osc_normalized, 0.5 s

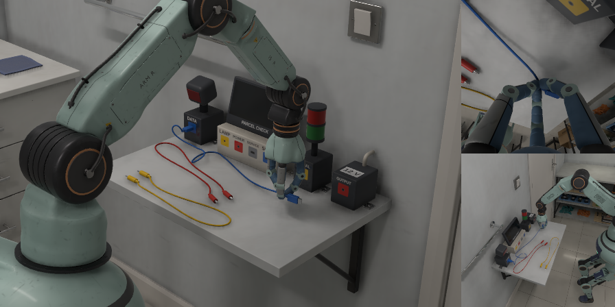R 515 -155 824, -1 0 -100, -22 -98 0, 0, tips 0 -4 146, 8 5 146, -9 3 145. Base. Camera -916 -806 1666, 79 44 -43, 49 -87 1

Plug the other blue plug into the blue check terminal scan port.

[0.055, 0.127, 0.261, -0.022, -0.158, 0.370, 1.00, 0.000, 0.000, 0.000, 0.000, 0.000, 0.000, 0.000, 0.000, 0.000, 0.000, 0.000, 0.000]
